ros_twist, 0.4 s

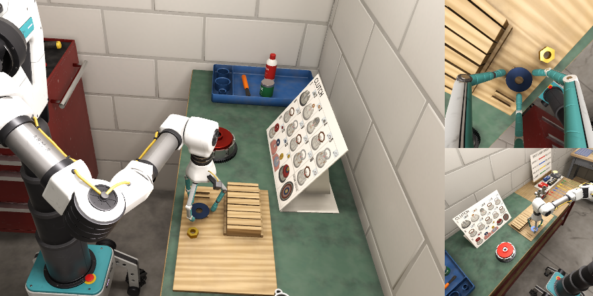R 504 -94 28, 0 0 -100, -99 -12 0, 69, tips 0 -41 199, 35 21 199, -35 21 199. Base. Camera 531 -932 977, 2 77 -64, 100 2 7

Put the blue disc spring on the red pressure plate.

twist: {linear: {x: 0.000, y: 0.000, z: 0.000}, angular: {x: 0.00, y: 0.00, z: 0.00}}
gripper: {position: 0.041}
thumb: {thumb_x: 0.000, thumb_y: 0.040, thumb_z: 0.000}
index: {index_x: -0.033, index_y: -0.022, index_z: 0.000}
middle: {middle_x: 0.032, middle_y: -0.021, middle_z: 0.000}
cmd_vel: {linear: {x: 0.000, y: 0.000}, angular: {z: 0.000}}
